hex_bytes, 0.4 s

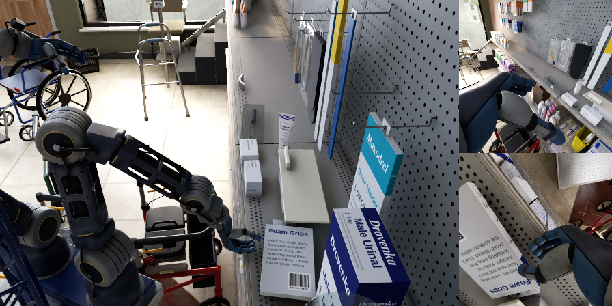R 57 782 692, 94 34 4, -34 94 -2, 27, tips 13 19 104, 18 59 105, 3 59 105, -10 60 102. L -409 394 967, 78 61 -14, -20 2 -98, 81, tips 13 10 103, 18 -89 104, 3 -89 105, -11 -90 102. Camera 837, -1 58 82, 100 1 0

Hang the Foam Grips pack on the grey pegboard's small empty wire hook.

82F81495C7FA84D811A7E800800800800800800800800800800800800800800800800800800000800800800800800800800800800800800800
